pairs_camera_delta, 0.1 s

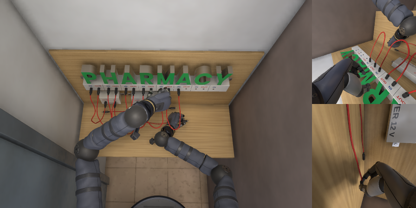R 144 92 1325, 75 9 65, -19 -92 35, 0, tips 14 36 124, 16 58 126, 7 44 65, -9 41 58, -21 40 52. L 4 -41 979, -15 -54 83, -96 -12 -25, 16, tips 15 -25 124, 15 -69 125, 7 -43 74, -10 -41 66, -22 -39 59. Base. Camera 1287, 0 -39 -92

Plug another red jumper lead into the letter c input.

R: position x=+10 y=-1 z=-1 rotation rx=-0.5 ry=-1.2 rz=-1.0 thumb thumb_x=+2 thumb_y=+10 thumb_z=-3 index index_x=+1 index_y=-8 index_z=-2 middle middle_x=+0 middle_y=+0 middle_z=-1 ring ring_x=+0 ring_y=+1 ring_z=-1 little little_x=+0 little_y=+1 little_z=-1 | L: position x=-1 y=+0 z=+0 rotation rx=+0.0 ry=-0.1 rz=+0.0 grip=+1 thumb thumb_x=+0 thumb_y=+0 thumb_z=+0 index index_x=+0 index_y=-1 index_z=+0 middle middle_x=+0 middle_y=+0 middle_z=-1 ring ring_x=+0 ring_y=+0 ring_z=+0 little little_x=+0 little_y=+0 little_z=+0
